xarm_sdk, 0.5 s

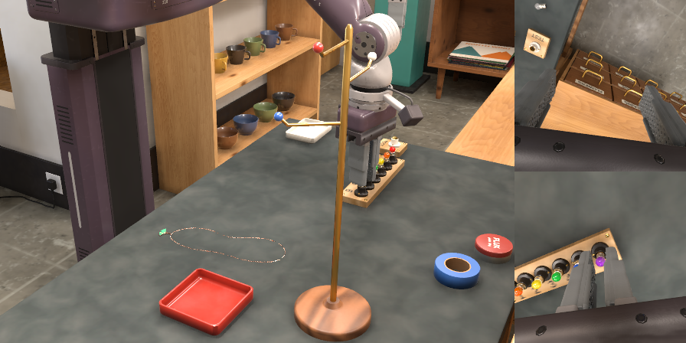R 611 -189 48, 0 0 -100, -23 -97 0, 15. L 528 150 202, 0 -1 -100, -28 96 -1, 94. Camera 945 -1073 526, -46 76 -45, 86 51 -1
right.set_servo_cartesian([611.2, -189.4, 48.2, 180.0, 0.0, -13.0])
right.set_gripper_position(133)
left.set_servo_cartesian([528.2, 149.8, 202.0, -179.4, -0.1, -163.9])
left.set_gripper_position(850)

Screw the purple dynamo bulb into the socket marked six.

right.set_servo_cartesian([610.9, -189.7, 48.0, 180.0, 0.0, -13.0])
right.set_gripper_position(72)
